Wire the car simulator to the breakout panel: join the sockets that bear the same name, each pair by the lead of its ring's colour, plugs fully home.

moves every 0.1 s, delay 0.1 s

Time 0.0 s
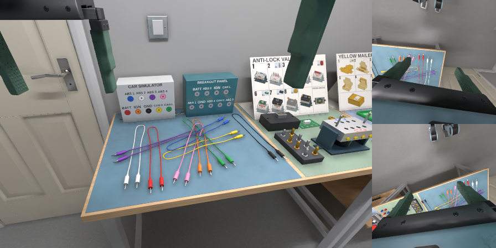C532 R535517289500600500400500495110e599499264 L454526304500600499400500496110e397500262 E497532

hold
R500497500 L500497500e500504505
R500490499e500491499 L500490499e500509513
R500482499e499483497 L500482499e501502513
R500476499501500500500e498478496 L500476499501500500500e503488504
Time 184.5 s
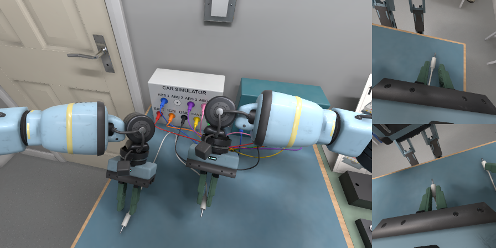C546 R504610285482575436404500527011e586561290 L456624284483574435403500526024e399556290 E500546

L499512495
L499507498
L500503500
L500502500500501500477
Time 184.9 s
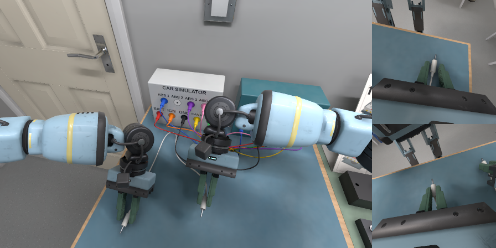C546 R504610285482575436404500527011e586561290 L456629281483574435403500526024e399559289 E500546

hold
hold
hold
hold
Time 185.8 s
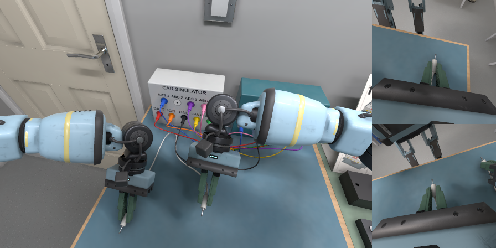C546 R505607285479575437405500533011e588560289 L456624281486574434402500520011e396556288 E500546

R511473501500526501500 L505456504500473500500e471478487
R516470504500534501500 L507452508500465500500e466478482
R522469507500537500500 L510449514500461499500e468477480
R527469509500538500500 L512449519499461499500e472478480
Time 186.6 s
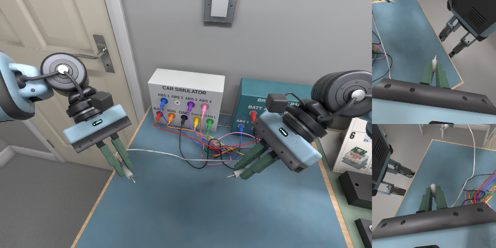C546 R525582294435575487480499598011e627546260 L465584297551575457435500424011e375538275 E500546

R534490527499538500500 L518483541500461499500e494489493
R534495528500538500500 L518492543500460499500e499489497
R534499528500538500500 L518500543500460500500e503488500
R533502528500538500500 L518502543500461500500e508484504
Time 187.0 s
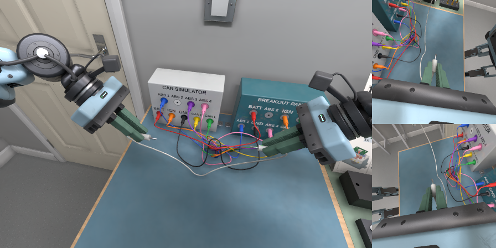C546 R538579304436575520529500596011e634544247 L472579313566574487482499402011e374533273 E500546

R528506527501536500500 L516507540500464500500e512479506
R523510525500533500500 L514511535501466500500e518474508
R518511522500529500500 L511513529501470501500e523467508
R513512517500523500500 L507514522500476501500e526468508
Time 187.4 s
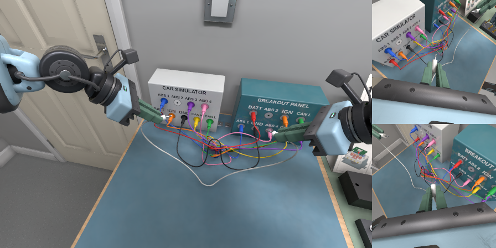C546 R551583317456574551576500565011e636544241 L479583330562574525538500408011e382521277 E500546

R509511515501520500500 L505513518500479500500e527473508
R508512514500519500500 L504514516500480500500e522487509
R507513514500521500500 L504515517500479500500e516507513
R506515516500523500500 L504516518499476500500e509526516
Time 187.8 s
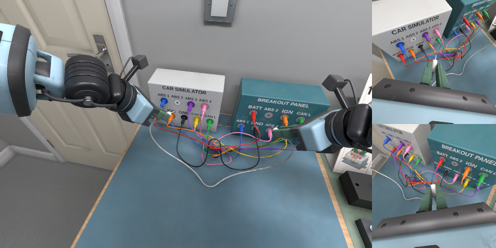C546 R555588323473574561592500540011e634546246 L481589338551575543564500423011e391516281 E500546

R504515517500524500500 L504515519500474500500e510535518
R505516518500527500500 L504517520500472500500e516533519
R506518520500532500500 L504519522500467499500
R505517521500530500500 L504518522500469499500
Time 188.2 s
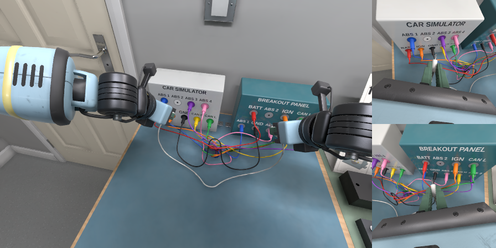C546 R557594330496574567600500506011e629548255 L483595345532575557587500451011e396527287 E500546

R504513520500522500500 L504513520500478500500
R504506517500512500500 L504506517500487500500
R504502514500505500500 L503503514
R503500510 L502501510e507499502
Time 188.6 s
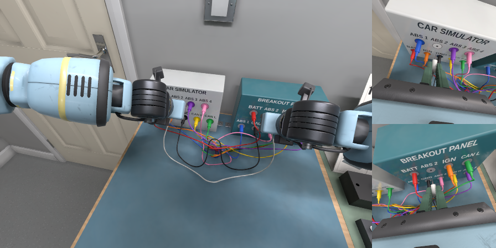C546 R558599338515575565598500478011e620552268 L485600354515575564598500478011e408534293 E500546

R501500507 L502500507
R500500504 L501499504
hold
R500500500 L500500500
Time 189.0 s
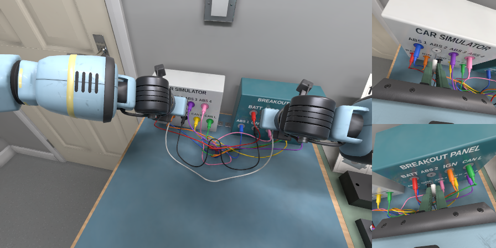C546 R559599340515575565598500478011e619552268 L486600356515575564598500478011e410533293 E500546

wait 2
R501500502 L500500502
R501500503 L500501504
R501500504 L501501504
R501500505501500499500 L502501504501500500500
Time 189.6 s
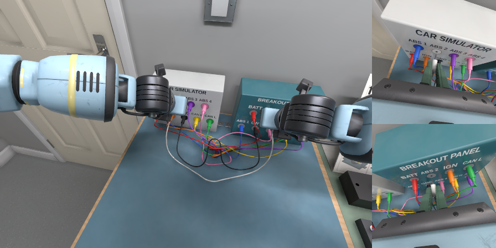C546 R559599342515575565598500478011e619552268 L486600357515575564598500478011e410534293 E500546

R502500507 L502500507
R502500508 L501500509
L501500506
hold
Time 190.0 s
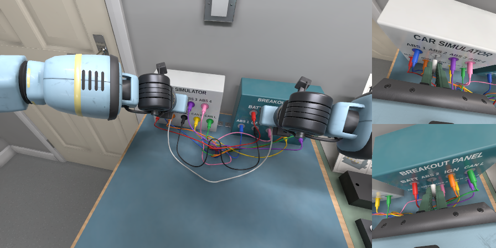C546 R560599344515574565598499478011e619553269 L486600360515575565598500478011e411534294 E500546

R500500501
hold
L500500501500500500500
R501499504 L501500504
R502499507e500495501 L502500508
R502499511 L503500512
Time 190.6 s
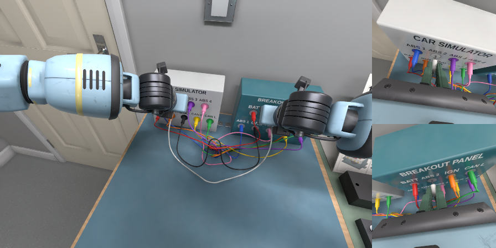C546 R560599345515574565598499478011e619553269 L487600360515575565598500478011e412534294 E500546

R503500514 L503500513
R503500514 L503500514
R504500515 L503500516
hold
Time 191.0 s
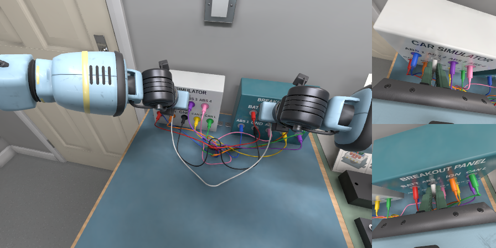C546 R561599348515575564598499478011e618552272 L487601364514576564598500478011e415535296 E500546

hold
R502500507 L501500508
R501500504 L501500505
R500500500 L500500502
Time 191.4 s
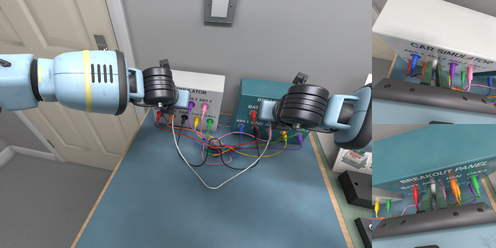C546 R561599349515575564598499478011e618552271 L487600364514576563598500478011e415535296 E500546

R500500497 L499500499
L499500498e498496499
Le501497500
R500499497500500500500
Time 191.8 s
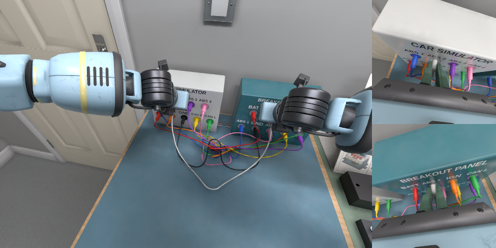C546 R560599347515574566598500478011e618552270 L487600362515575564598500478011e413534294 E500546

hold
R500499497500500500512 L500500498500500500512
hold
hold
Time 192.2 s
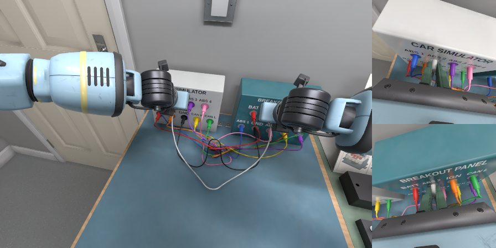C546 R560599347515574566598500478015e618552269 L487601362515575564598500478019e413534294 E500546

hold
R500500499 L499500500
R498497494 L498496494
R497491487 L497490487
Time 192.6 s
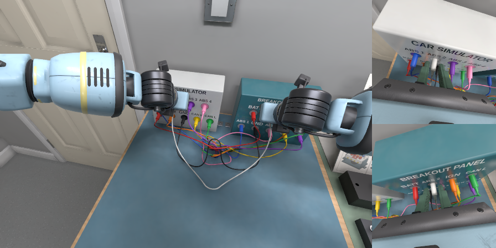C546 R560599346515574566598500478023e618552269 L487600362515575564598500478023e412534294 E500546

R496482480 L496481480
R494476476 L495475476
R494474476 L495473474
R495477478500500500540e501495498 L494475475500500500540e488480491
